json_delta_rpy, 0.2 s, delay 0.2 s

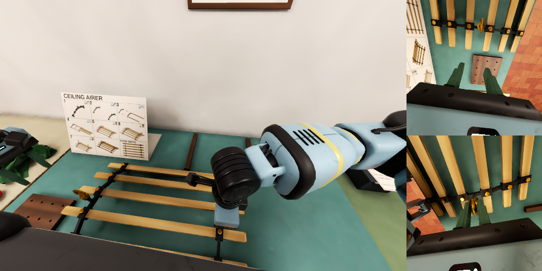R 305 -24 140, 0 0 -100, 100 1 0, 16. L 308 507 223, 0 -2 -100, -99 11 0, 45. Base. Head 8 44. Camera 174 12 560, 71 10 -69, 14 -99 0

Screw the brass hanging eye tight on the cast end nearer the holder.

{"left": {"position": {"x": 0.3, "y": 6.3, "z": 1.7}}}
